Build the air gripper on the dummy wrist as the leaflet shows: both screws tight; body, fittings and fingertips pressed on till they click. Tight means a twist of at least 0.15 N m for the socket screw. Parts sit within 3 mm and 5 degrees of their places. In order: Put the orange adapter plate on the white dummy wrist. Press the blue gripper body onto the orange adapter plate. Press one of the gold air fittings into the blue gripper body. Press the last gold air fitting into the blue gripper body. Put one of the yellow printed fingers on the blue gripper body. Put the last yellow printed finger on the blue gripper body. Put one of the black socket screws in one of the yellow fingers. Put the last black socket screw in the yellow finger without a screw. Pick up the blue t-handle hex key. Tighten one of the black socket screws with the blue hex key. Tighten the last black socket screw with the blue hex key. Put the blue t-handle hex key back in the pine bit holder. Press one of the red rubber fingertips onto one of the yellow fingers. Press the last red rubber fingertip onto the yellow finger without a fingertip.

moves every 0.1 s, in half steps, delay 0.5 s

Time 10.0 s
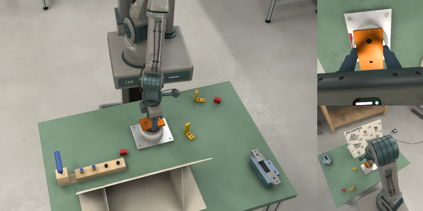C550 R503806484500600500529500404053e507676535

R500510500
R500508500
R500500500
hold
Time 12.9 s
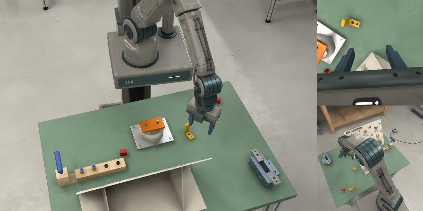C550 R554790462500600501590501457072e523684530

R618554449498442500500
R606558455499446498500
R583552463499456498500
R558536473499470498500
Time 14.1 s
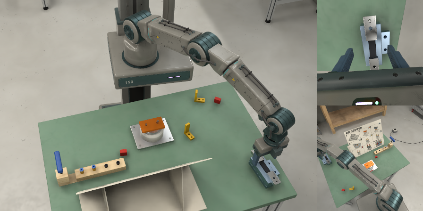C550 R606805441500600500593500538072e549729507

R506560493
R500546500
R500530500
R500514500
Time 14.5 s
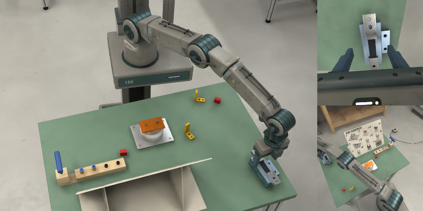C550 R607809440500600500592501539072e550736505

hold
hold
hold
R500500500500500500460
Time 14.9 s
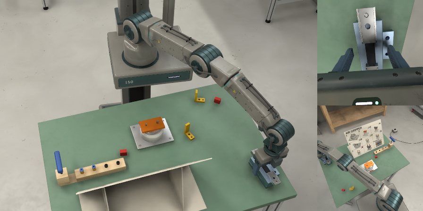C550 R608819439500600499592501539072e551742504

R500500500500500500460
R500500500500500500460
R500500500500500500490
R500500500500500500490
R500500500500500500490
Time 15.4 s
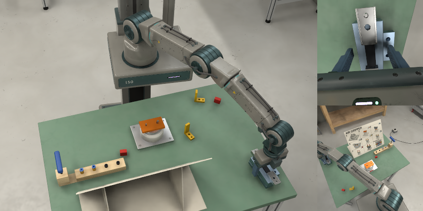C550 R608819439500600499592501539072e551742504

R500488500
R500470500
R484456504500492500500
R456454510500480500500
R423454518500466498500
R397452524500454498500
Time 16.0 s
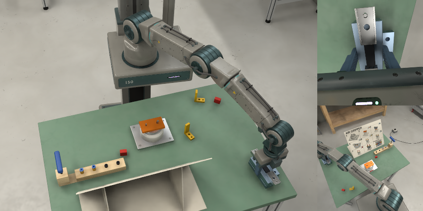C550 R608819439500600499592501539049e551742504

R383448530500448500500
R379452531500446500500
R379456529500448500500
R379458530500450500500
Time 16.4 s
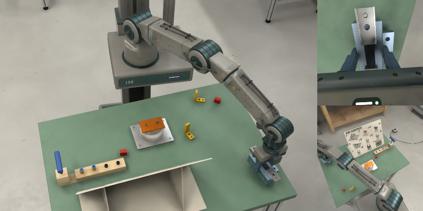C550 R603813440499600499588501547049e546728505

R377458529502452500500
R377460529502454500500
R375464529500454500500
R375468529500452500500
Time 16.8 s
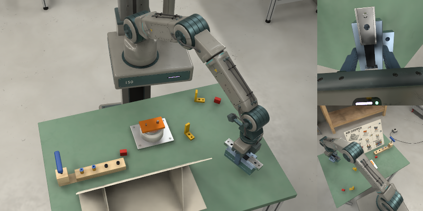C550 R577804446501600499563500578049e529704509

R375474529500450502500
R373482528500448502500
R377490529500448500500
R379498529502446500500
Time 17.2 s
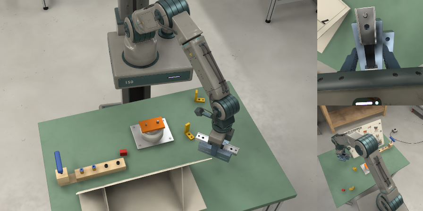C550 R556797451501600500538500593049e512690515

R395502525502452500500
R421504519500462500500
R452500511500478500500
R478498505500490502500
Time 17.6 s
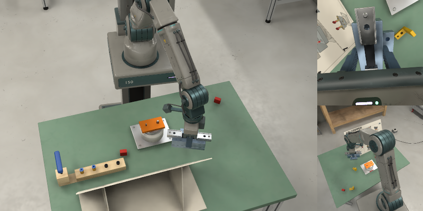C550 R530794457500600499503501600049e497682522

R496498501
hold
hold
R490496531
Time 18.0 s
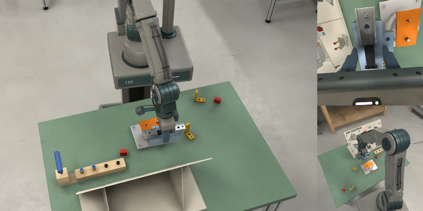C550 R511795461501600500473500596049e488680526

R481498561
R474498588
R475500591
R479510577
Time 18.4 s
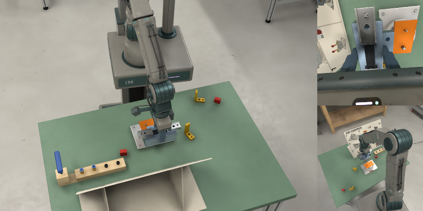C550 R510795462500600500471500596049e488680526

R483516558
R490514531
hold
hold
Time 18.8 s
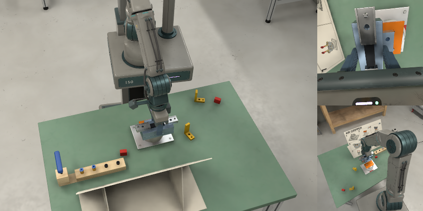C550 R506796476500600499471501596049e487674536

hold
R500498500
R500502500
R500506500
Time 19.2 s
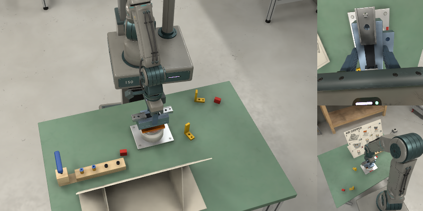C550 R504798484500600499471500596049e487673539

R500506502
R500506502
R500506500
R500508500
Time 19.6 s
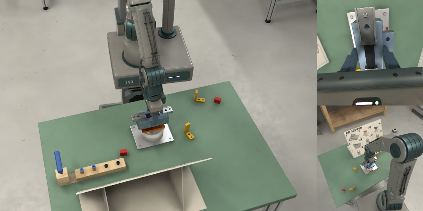C550 R504799483500600500471500596049e487673539

R500508500
R500508500
R500508500
R500510500
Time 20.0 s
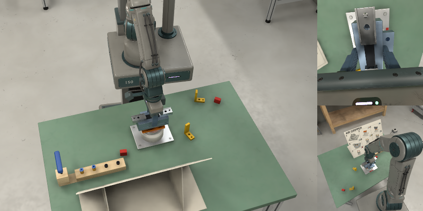C550 R504801484500600500471500596049e487674537

R500496500
hold
hold
hold
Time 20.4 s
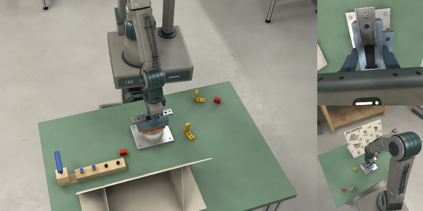C550 R504802484500600500471500596049e487674536

hold
hold
hold
R500494500
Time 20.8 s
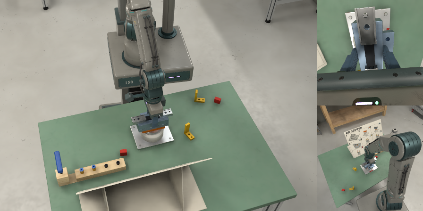C550 R504802484500600500471500596049e487674536

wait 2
R500498500500502498514
R500498500500502498512
R500498502500500500500
hold
R500490502
R500472500
R500454500
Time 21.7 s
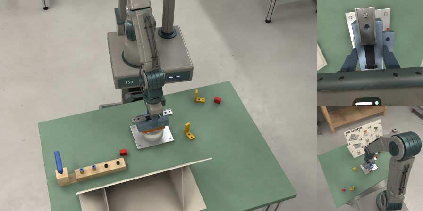C550 R504802483500600500471500596064e487674536

R500448500
R488452491500510500500
R468460473500530500500
R448466454500550500500
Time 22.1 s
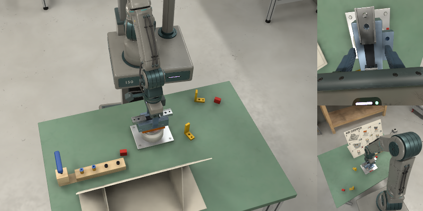C550 R503801484500600500471500596061e487673538

R428470441502566500500
R417478430502574499500
R410488424500576500500
R408506423500576500466
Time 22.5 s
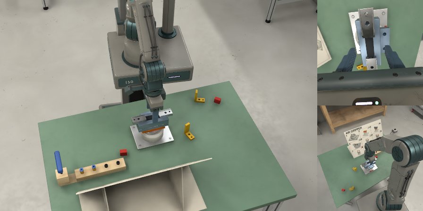C550 R502791483500600499475501597061e487671545

R406524423500576500500
R406542421500574500500
R406556421500574500500
R413566427500572502500
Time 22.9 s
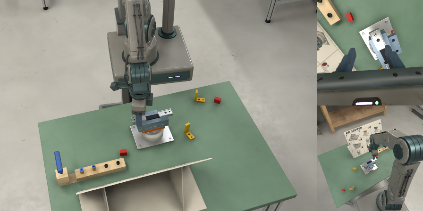C550 R485785468500600500527500596061e483673539

R420572434500570502500
R435568447500560500500
R452554459500546500500
R471534474500528500500
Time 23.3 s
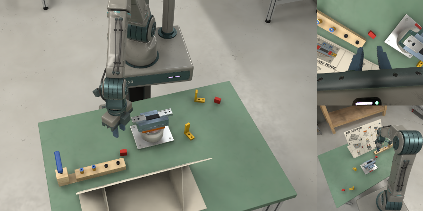C550 R469791455501600500567499574027e477682524

R488516489498512501500
hold
hold
R500498500500500500500
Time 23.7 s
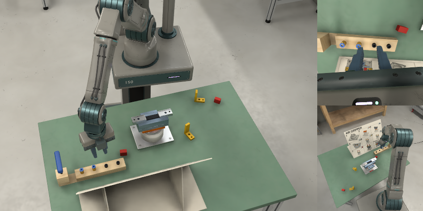C550 R454805443501600501593499537027e472695510

hold
R500500500
R500504498
R495518497
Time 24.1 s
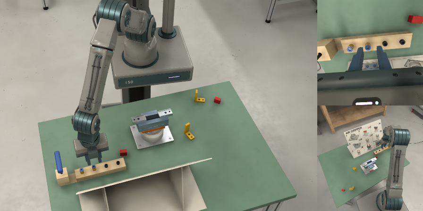C550 R451808441500600500596500529027e472696508

R491532494500500502500
R491542496
R497540497
R500530500
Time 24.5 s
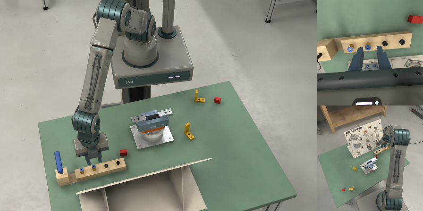C550 R451808440500600500596500529027e472696508

R500518500
R500508500
hold
hold
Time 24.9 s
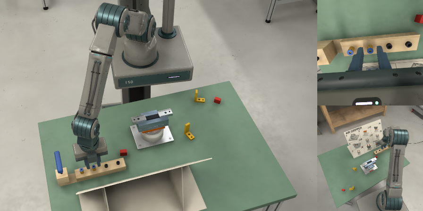C550 R450815440499600500596501529027e470700505

hold
R502500500500500500472
hold
R500500500
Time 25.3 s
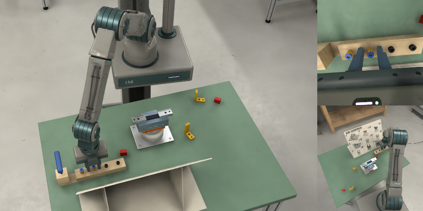C550 R450818440499600500596501529027e470702504

hold
hold
hold
R500484500
R500454500
